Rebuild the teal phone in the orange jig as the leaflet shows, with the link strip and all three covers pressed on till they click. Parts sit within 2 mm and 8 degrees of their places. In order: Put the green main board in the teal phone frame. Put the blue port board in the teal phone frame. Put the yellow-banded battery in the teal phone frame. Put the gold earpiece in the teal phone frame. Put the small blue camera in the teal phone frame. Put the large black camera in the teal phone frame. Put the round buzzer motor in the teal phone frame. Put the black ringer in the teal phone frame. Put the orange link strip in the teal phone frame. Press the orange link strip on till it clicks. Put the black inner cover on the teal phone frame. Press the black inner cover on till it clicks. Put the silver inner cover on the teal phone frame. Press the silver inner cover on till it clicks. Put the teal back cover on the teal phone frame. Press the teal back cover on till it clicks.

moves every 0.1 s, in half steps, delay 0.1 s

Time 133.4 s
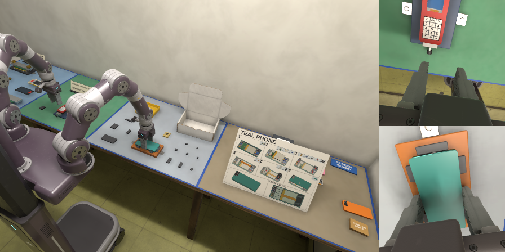C541 R458741481500600500461500408058e436623453 L317718536500600500592500460040e314609489

R500498498
hold
hold
R498498498500500500504
hold
hold
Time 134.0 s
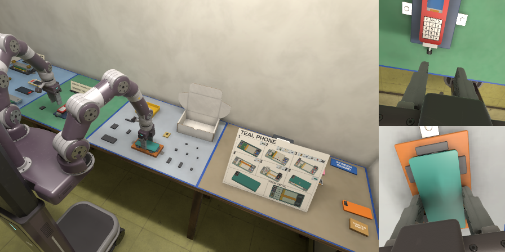C541 R458741481500600500461500408062e436624453 L317718536500600500592500460040e314609489

hold
hold
R500500500
hold
R500498498
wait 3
R498492498
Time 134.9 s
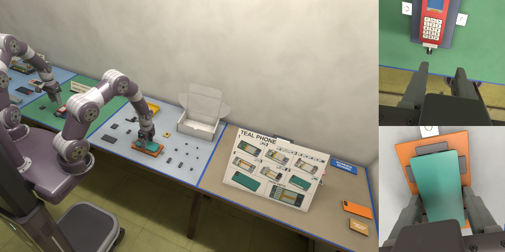C541 R458741481500600500461500408062e436624453 L317718536500600500592500460040e314609489

R498488498500500500497
R500490498
R500494500500500500471
R500498500
R500500498
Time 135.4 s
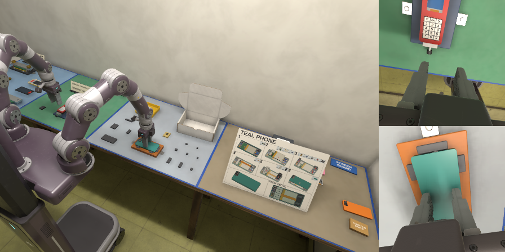C541 R458740481500600500461500408030e436623453 L317718536500600500592500460040e314609489

hold
R500502498
R500504498
R500504498
R500506498
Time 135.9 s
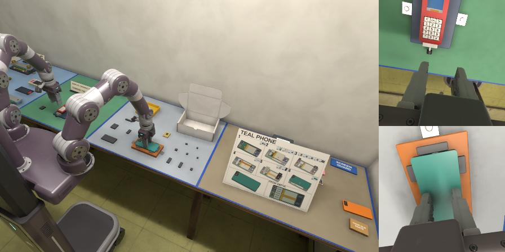C541 R459741481500600500461500408030e436623453 L317718536500600500592500460040e314609489

R500508498
R498512498
R498516498
R498520498
R500524498
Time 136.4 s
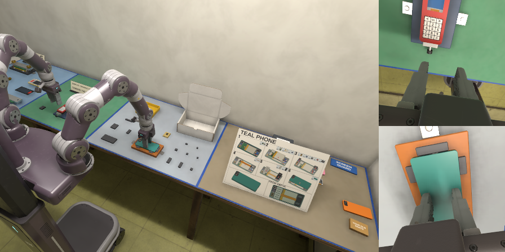C541 R459741481500600500461500408030e436624453 L317718536500600500592500460040e314609489

hold
hold
hold
R500508498
R500494498
R498484498
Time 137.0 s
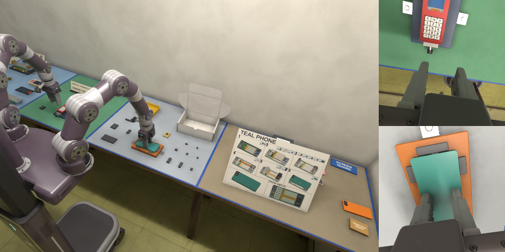C541 R459741481500600500461500408030e436624453 L317718536500600500592500460040e314609489

R502472498
R520462495
R544454496500500500528
R574450496
R596450497500500500539
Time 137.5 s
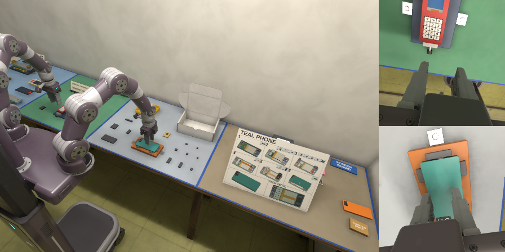C541 R464733480500600500461500408032e436620450 L317718536500600500592500460040e314609489

R602450495
R598452495500500498509
R582460494
R564468495
R542478498
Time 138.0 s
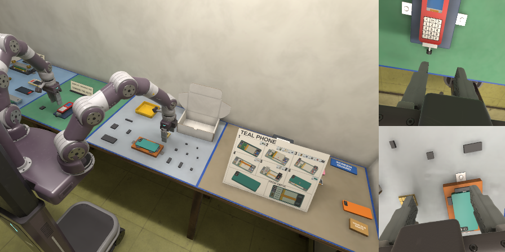C541 R490721480500600500461500408080e446621445 L317718536500600500592500460040e314609489

R524488499
R510494499
hold
hold
hold
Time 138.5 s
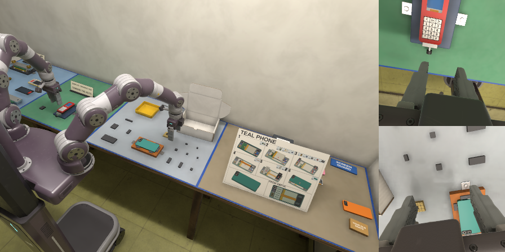C541 R497718480500600500461500408080e449623444 L317718536500600500592500460040e314609489

hold
hold
hold
hold
hold
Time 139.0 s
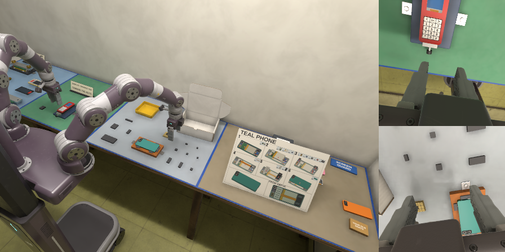C541 R496718480500600500461500408080e449623444 L317718536500600500592500460040e314609489

hold
hold
hold
hold
hold
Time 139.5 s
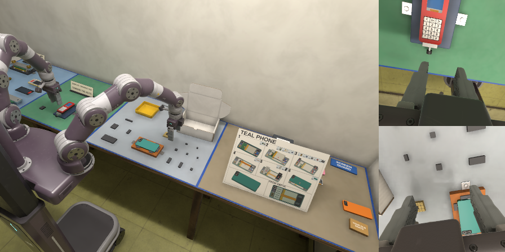C541 R496718480500600500461500408080e449623444 L317718536500600500592500460040e314609489

done
